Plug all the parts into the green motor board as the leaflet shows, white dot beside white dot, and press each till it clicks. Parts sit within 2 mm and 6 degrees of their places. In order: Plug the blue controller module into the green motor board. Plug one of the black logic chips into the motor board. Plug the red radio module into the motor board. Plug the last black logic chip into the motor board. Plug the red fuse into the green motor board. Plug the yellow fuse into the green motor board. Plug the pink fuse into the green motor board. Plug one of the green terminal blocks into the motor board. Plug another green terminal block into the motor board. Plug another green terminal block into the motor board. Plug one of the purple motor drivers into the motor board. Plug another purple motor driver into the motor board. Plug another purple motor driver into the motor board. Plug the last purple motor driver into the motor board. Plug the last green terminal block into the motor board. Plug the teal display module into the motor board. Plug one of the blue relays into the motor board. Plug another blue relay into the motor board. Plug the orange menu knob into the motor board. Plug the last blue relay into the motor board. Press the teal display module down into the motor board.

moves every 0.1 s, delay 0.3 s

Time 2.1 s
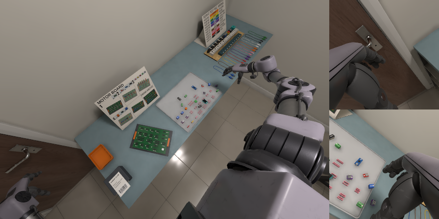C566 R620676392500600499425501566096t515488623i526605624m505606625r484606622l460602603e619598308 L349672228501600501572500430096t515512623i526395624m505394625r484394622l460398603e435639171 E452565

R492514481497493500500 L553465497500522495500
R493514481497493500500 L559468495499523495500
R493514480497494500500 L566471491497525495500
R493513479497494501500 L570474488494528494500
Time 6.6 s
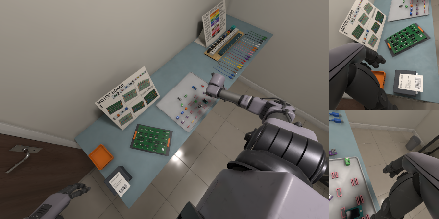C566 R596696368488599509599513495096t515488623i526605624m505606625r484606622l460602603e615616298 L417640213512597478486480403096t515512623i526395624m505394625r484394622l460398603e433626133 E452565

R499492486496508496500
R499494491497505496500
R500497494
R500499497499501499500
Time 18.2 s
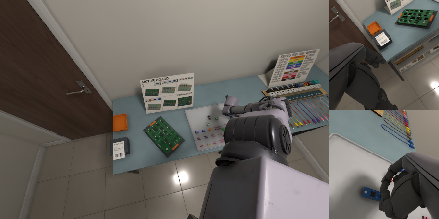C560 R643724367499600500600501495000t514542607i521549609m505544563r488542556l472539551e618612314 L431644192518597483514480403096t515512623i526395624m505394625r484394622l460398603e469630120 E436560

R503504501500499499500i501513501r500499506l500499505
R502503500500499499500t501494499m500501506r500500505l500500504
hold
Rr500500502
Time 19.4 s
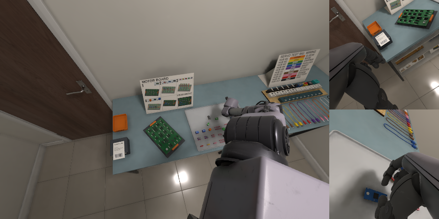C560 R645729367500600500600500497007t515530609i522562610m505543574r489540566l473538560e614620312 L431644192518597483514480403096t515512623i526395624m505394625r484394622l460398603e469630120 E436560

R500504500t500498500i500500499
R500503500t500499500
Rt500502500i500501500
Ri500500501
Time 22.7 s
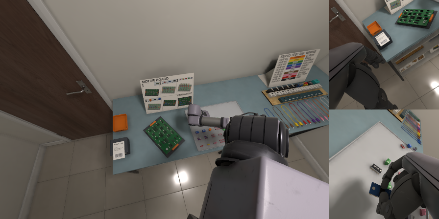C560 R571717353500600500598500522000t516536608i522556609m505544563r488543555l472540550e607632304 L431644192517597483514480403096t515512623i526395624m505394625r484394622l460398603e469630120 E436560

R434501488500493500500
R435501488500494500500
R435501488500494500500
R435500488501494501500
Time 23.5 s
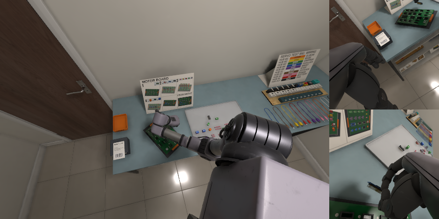C560 R518717344500600499592500538000t516542605i521551606m505544563r488543555l472540550e558657283 L431644192517597483514480403096t515512623i526395624m505394625r484394622l460398603e469630120 E436560

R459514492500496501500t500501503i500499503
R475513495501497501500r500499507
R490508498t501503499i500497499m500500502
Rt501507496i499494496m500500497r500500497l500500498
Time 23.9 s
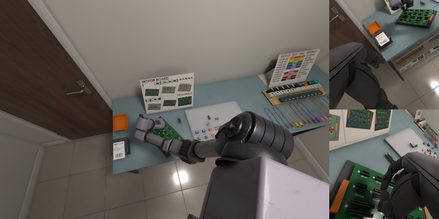C560 R490720338501600499588500547000t516540608i521553609m505543569r489540562l473538556e533655279 L431644192517597483514480403096t515512623i526395624m505394625r484394622l460398603e469630120 E436560

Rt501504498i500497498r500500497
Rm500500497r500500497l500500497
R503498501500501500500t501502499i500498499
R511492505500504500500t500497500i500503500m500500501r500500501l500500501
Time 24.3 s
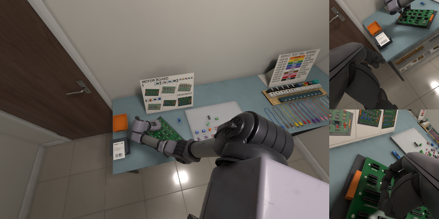C560 R485723337500600500588500548000t515542608i521551609m505543573r489540564l473537558e527653279 L431644192517597483514480403096t515512623i526395624m505394625r484394622l460398603e469630120 E436560

R525489510500509500500t500490501i501511500m500500503r500500503l500500503
R544493517500515500500t500487500i501513500
R557498522500519500500t500489500i501511500m500500502r500500502
R562500525499521500500
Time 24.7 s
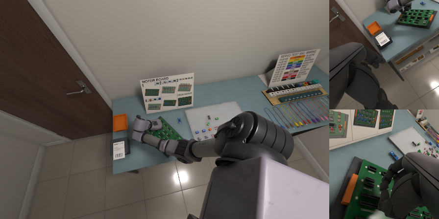C560 R489721339500600500589500545000t515540608i521553610m505543571r489540563l473537557e529653280 L431644192518597483514480403096t515512623i526395624m505394625r484394622l460398603e469630120 E436560

R562500525499522499500
R562500525499522499500
R554500521500519500500
R541502516500514500500
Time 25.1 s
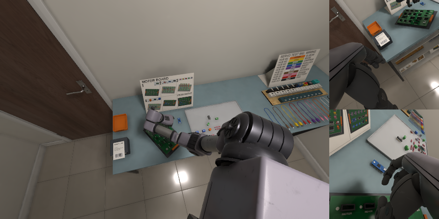C560 R509720347499600500598501522011t515528609i523565610m505543574r489540566l473537559e544655288 L431644192518597483514480403096t515512623i526395624m505394625r484394622l460398603e469629119 E436560

R524506509499509500500
R509513504
R502515501
R500510500
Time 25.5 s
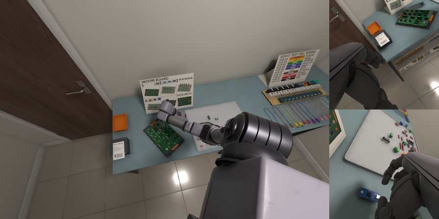C560 R533721356500600500600500493012t515528609i523566610m505543574r489540566l473537559e561653300 L431644192518597483514480403096t515512623i526395624m505394625r484394622l460398603e469629119 E436560

hold
R500500500
hold
R500503499t500504500i500497500
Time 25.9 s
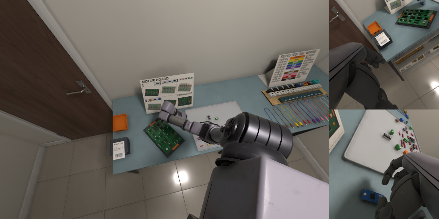C560 R534725357499600499600500491012t515528609i523566610m505543574r489540566l473537559e561652302 L431644192518597483514480403096t515512623i526395624m505394625r484394622l460398603e469630120 E436560

R501511500501500499500t500505500i499495500
R501518500t500505500
R500520500t501502499i500499499
R500516501t500497500i500499500
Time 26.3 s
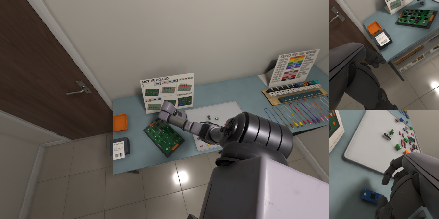C560 R534726356500600500600500491011t515528609i523565610m505543574r489540566l473537559e561652301 L431644192518597483514480403096t515512623i526395624m505394625r484394622l460398603e469630120 E436560

R500509500t500501500i500499500
R500505499t500501499i500497499
R500504500t500501500i500499500
R500503500t500501500i500499500
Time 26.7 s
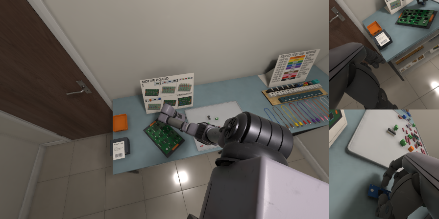C560 R534733357500600500600500491005t516532608i522561609m505543574r489540566l473537559e556653301 L431644192517597483514480403096t515512623i526395624m505394625r484394622l460398603e469630120 E436560

Ri500501501
hold
Rt500500501
hold
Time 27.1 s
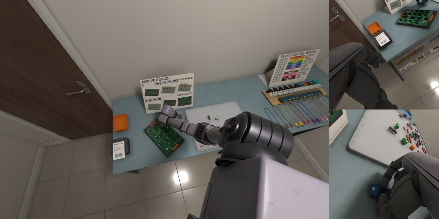C560 R534735357500600500600500491003t516533608i522559609m505543574r489540566l473537559e555653301 L431644192518597483514480403096t515512623i526395624m505394625r484394622l460398603e469630120 E436560

Rt500502501i500498501
Rt500504500i500495500
hold
R500502500t500504500i500495500
Rt500500499i500499500
Rt501505498i500494497m500500498r500500499l500501499
Rt501509495i499490494m500500497r500500497l500500497
Rt502512494i499489493m500500497
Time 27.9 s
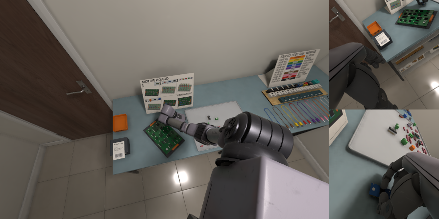C560 R534735357500600501600500491000t516536608i522556610m505543574r489540566l473537559e555653301 L431644192518597483514480403096t515512623i526395624m505394625r484394622l460398603e469630120 E436560

R500500499m500500497r500500497l500500498
R500497499t502513494i499488493m500500497r500500497l500500498
R500492500m500500497l500500498
R499485501m500500497r500500497l500500498
R500480501
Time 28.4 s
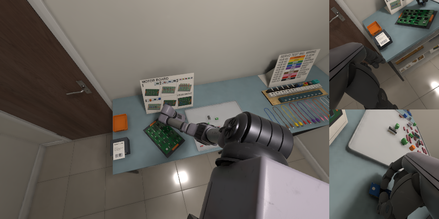C560 R534735356500600500600500491000t516536608i522556609m505543570r489540562l473537556e555653301 L431644192518597483514480403096t515512623i526395624m505394625r484394622l460398603e469630120 E436560

R500479500m500500497r500501497l500501498
R497479499500498500500
R488478495500496500500m500500497r500501498l500501498
R475481490499492500500
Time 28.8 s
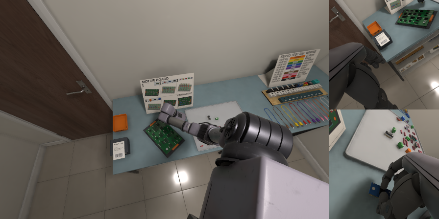C560 R534729357500600501600500491000t516536608i522556610m505543567r489540559l473537554e558653301 L431644192518597483514480403096t515512623i526395624m505394625r484394622l460398603e469630120 E436560

R457490483499485500500
R442497478500480500500m500501499r500502499l500501499
R437500475500479500500
R437500476501479500500
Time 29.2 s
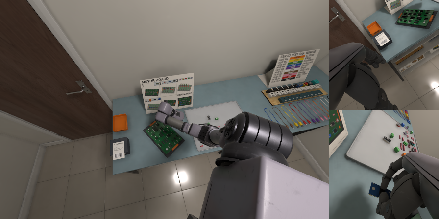C560 R529720355500600500600500498000t516536608i522556610m505544564r488541557l473539552e559653299 L431644192518597483514480403096t515512623i526395624m505394625r484394622l460398603e469630120 E436560

R438501476501479500500
R443505477500480500500
R459510483500486501500
R477512491501492501500
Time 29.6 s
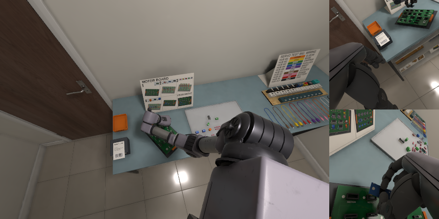C560 R501719344500600500595500531000t516536608i522556610m505544563r488543556l472539551e540655286 L431644192517597483514480403096t515512623i526395624m505394625r484394622l460398603e469630120 E436560

R492508496
R497503499500499500500
hold
hold
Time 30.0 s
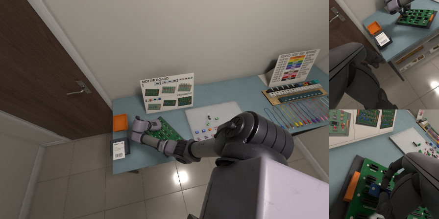C560 R486723338500600500588500547000t516536608i522556610m505544563r488543556l472540551e527653279 L431644192517597483514480403096t515512623i526395624m505394625r484394622l460398603e469630120 E436560

R501500500500500501500
Rt501513493i499487491l500501500
R501503500502497502500t503519489i499482487
R500507500505494503500i499481486
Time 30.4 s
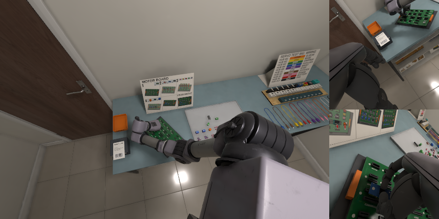C560 R485723337500600500588500548000t516536608i522556610m505544563r488543556l472539551e526652279 L431644192518597483514480403096t515512623i526395624m505394625r484394622l460398603e469630120 E436560

R500509499506494504500t503521488
R500508499505497504500
R500505500
R501503500
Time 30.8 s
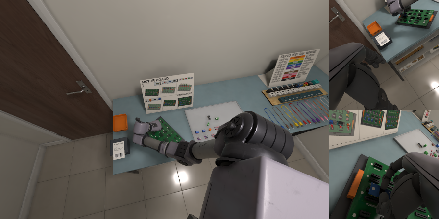C560 R485725338497600504585500552000t516536608i522556610m505544563r488543556l472540551e529653278 L431644192518597483514480403096t515512623i526395624m505394625r484394622l460398603e469630120 E436560

R501502500
R501502499
R502502499
R502503499499500499500
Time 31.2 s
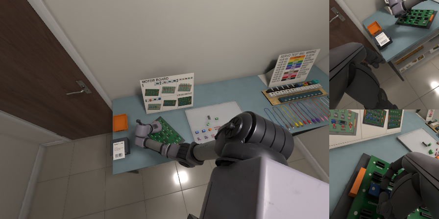C560 R485727337494600508584501554000t516536609i522556610m505544563r488543556l472540551e530654276 L431644192518597483514480403096t515512623i526395624m505394625r484394622l460398603e469630120 E436560

R501504499497500497500
R501505500496500496500
R501506500495500496500
R500508500495500496500
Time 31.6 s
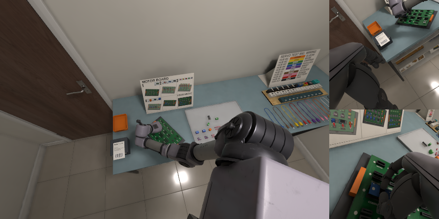C560 R485728337494600507584501554000t516536609i522556610m505544563r488543556l472540551e530654276 L431644192517597483514480403096t515512623i526395624m505394625r484394622l460398603e469630120 E436560

R500510500496500497500
R501511500498500498500
R501510499
R501508499500500500500
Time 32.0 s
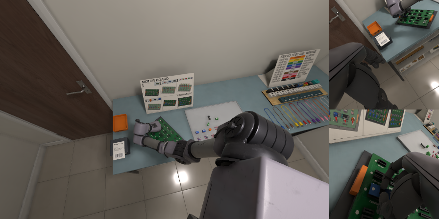C560 R485729338500600501584499554000t515536608i522556610m505544563r488543556l472540551e527653279 L431644192517597483514480403096t515512623i526395624m505394625r484394622l460398603e469630120 E436560

R501505499501500501500
R501501499501500501500
R501499499500500501500
R501497499
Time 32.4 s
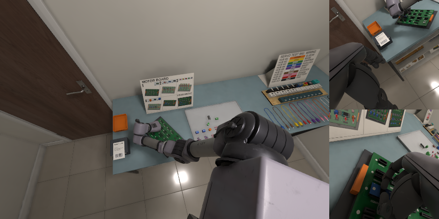C560 R485730338501600501584499554000t515536608i522556609m505544563r488543556l472540551e525652280 L431644192518597483514480403096t515512623i526395624m505394625r484394622l460398603e469630120 E436560

hold
R501497500
hold
hold
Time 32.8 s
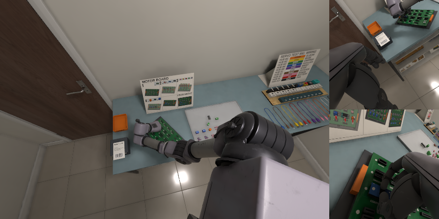C560 R485729338499600502584500554000t515536609i522556610m505544563r488543556l472540551e527653279 L431644192518597483514480403096t515512623i526395624m505394625r484394622l460398603e469630120 E436560

R501499499t503518489i499483487
R501501499t501508496i499492495
Rt500499500i500501500
R501499499
R501498499t500499500
R500495500t500498500i500502500
R499492501t500497500i500503500m500499502r500499502l500499502
R500489500t500495500i500506500m500499506r500499505l500499504
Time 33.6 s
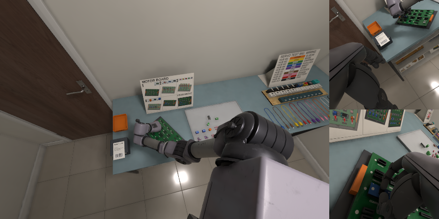C560 R485729337499600502584500554000t515536609i522556610m505544563r488543556l472540551e527653279 L431644192518597483514480403096t515512623i526395624m505394625r484394622l460398603e469630120 E436560

R500487500t500492499i501508499m500500507r500499505l500499504
R502486500t500490501i501510499m500500506r500499505l500499505
R509482502500501500500t500492500m500500506r500499505
R520480505500503499500r500499504l500499503
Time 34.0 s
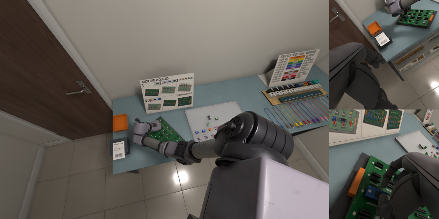C560 R485725337499600502584500554005t515532609i522561610m505543567r488542559l472539554e528653278 L431644192518597483514480403096t515512623i526395624m505394625r484394622l460398603e469630120 E436560

R537481509500506499500i500502500r500499503l500499502
R550487512500508500500
R560493513500509500500
R562498514499509500500
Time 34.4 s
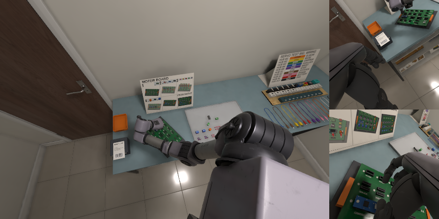C560 R491717339500600502586499552018t515523609i523569609m505543573r489541565l473538558e533655277 L431644192518597483514480403096t515512623i526395624m505394625r484394622l460398603e469630120 E436560

R561500514499509500500
R561500514500509499500
R561500514500509499500
R563500514499509499500
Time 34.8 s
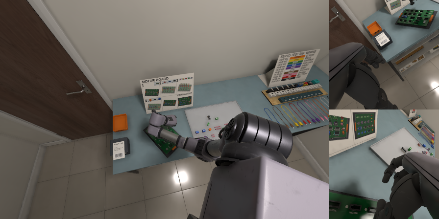C560 R516715344499600501592500540019t515523609i523570610m505543574r489540566l473538559e553657282 L431644192518597483514480403096t515512623i526395624m505394625r484394622l460398603e469629119 E436560

R561500514499509500500
R561500514499509500500
R562500514499509500500
R562499514500509500500
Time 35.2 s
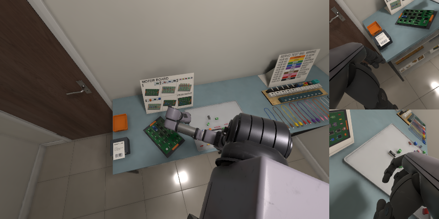C560 R542715350500600501596500527019t515523609i523570610m505543574r489540566l473538559e577652291 L431644192518597483514480403096t515512623i526395624m505394625r484394622l460398603e469629119 E436560

R560499514500509500500
R561500513499509500500
R560504514499509500500
R557509513499508500500
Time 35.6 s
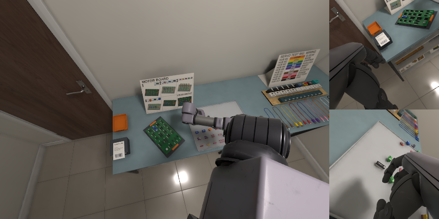C560 R569715356500600501599500514019t515523609i523570610m505543574r489540566l473538559e601637304 L431644192518597483514480403096t515512623i526395624m505394625r484394622l460398603e469629119 E436560

R542513509499506500500
R527515505500504500500
R513518503
R504519501
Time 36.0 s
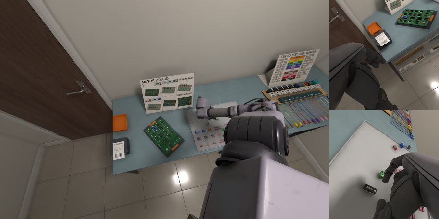C560 R593718362500600500600500502019t515523609i523570610m505543574r489540566l473538559e612618316 L431644192518597483514480403096t515512623i526395624m505394625r484394622l460398603e469629119 E436560

R499513500
R499504499
hold
hold
